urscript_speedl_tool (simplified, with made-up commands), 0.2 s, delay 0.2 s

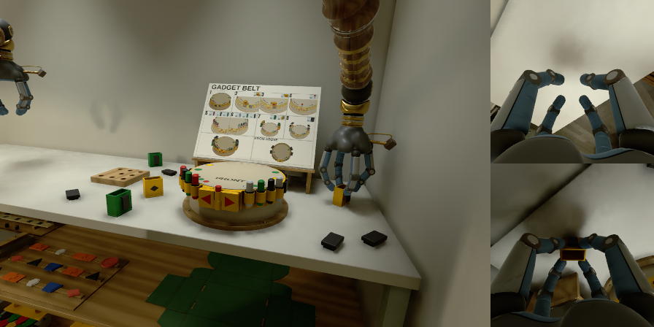R 307 245 743, 0 100 0, -100 0 4, 46, tips 0 -34 179, 33 0 179, 0 32 180, -32 0 180. L -887 87 1010, 0 100 0, 97 0 -23, 50, tips 0 35 179, 34 0 178, 0 -35 179, -35 0 179. Base. Camera 303, 1 25 97, 100 -4 0

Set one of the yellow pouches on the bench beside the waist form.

right: speedl(in_tool([-0.004, 0.004, -0.025, 0.00, 0.00, 0.00]), a=5)
right: rq_move(222)
right: set_thumb([0.000, 0.010, -0.003])
right: set_index([-0.014, 0.002, -0.007])
right: set_middle([0.000, -0.014, -0.005])
right: set_ring([0.013, -0.002, -0.005])
left: speedl(in_tool([0.000, 0.000, 0.000, 0.00, 0.00, 0.00]), a=5)
left: rq_move(190)
left: set_thumb([0.000, 0.000, 0.000])
left: set_index([0.000, 0.000, 0.000])
left: set_middle([0.000, 0.000, 0.000])
left: set_ring([0.000, 0.000, 0.000])
set_base([0.000, 0.000, 0.00])
